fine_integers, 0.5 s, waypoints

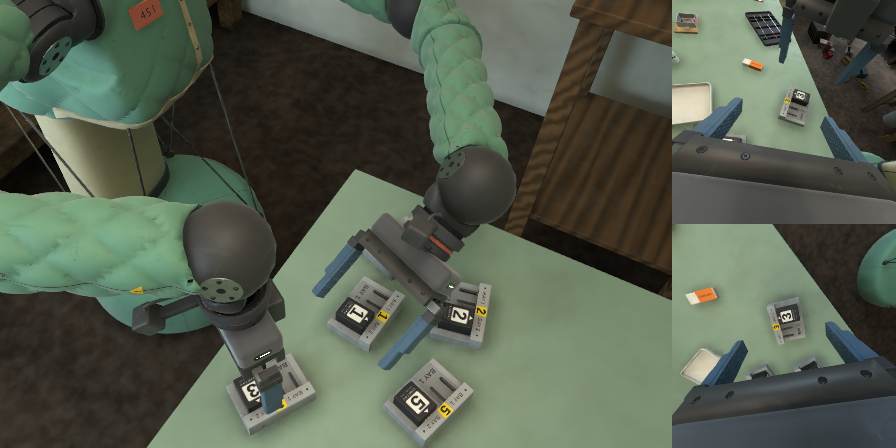R 672 -553 134, 0 0 -100, -83 56 0, 110. L 763 -462 144, -35 -73 -58, -90 43 0, 110. Camera 897 -807 795, -26 56 -78, 90 44 1
67205,-55345,13366,14807,-27686,-11,10989,76301,-46217,14416,12108,-19174,6221,11000

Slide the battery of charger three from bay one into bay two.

done
